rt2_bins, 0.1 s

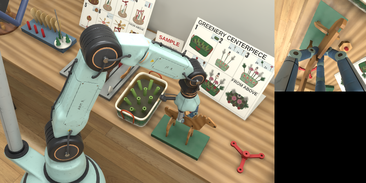R 329 -278 144, -4 -2 -100, 100 1 -4, 1, tips 0 -12 146, 5 4 146, -5 4 145. Base. Camera -354 -501 1161, 53 34 -78, 55 -84 0

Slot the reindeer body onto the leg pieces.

0 128 128 126 128 128 128 218 128 128 128 128 128 128 128 128 128 128 128 128
